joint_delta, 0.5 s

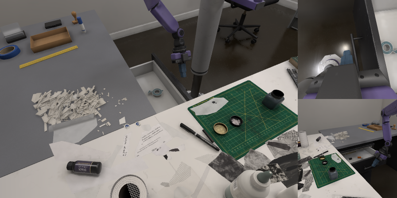R joints -46 71 102 116 -51 -41 -76, 236 152 70, 10 53 -85, 99 -1 11, 0. Camera 650 738 691, -21 -62 -75, -91 40 -8

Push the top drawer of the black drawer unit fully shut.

R505487581398504511511500
